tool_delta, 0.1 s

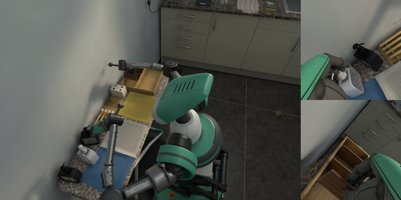R -216 1034 1152, 3 100 5, 25 -6 97, 2, tips 16 38 124, 21 55 126, 4 54 125, -12 52 121, -27 51 109. L -289 911 542, 0 100 0, 95 0 -30, 96, tips 15 12 123, 21 -106 124, 4 -106 125, -13 -107 122, -28 -104 102. Base. Camera 1903, -4 76 65, 100 5 0

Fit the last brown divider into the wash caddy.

R500499500499500499498t499511496i500494498m499498498r499499500l500500500 L500500500
